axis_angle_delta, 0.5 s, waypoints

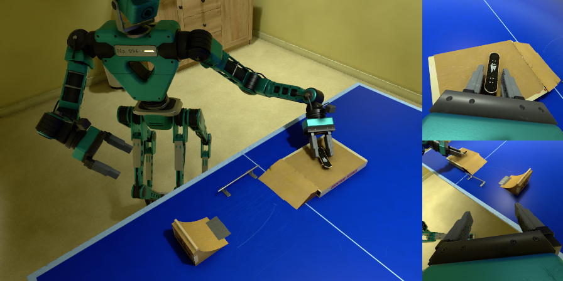R 505 61 939, 0 82 -58, 100 0 0, 94. L 289 676 811, 80 17 -57, 21 -98 1, 40. Camera 1070 435 1540, -74 -14 -66, -14 99 -5

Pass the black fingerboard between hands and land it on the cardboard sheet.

right position: 0.0 0.0 0.0
left position: -0.7 -0.2 1.7; gripper: 4.8
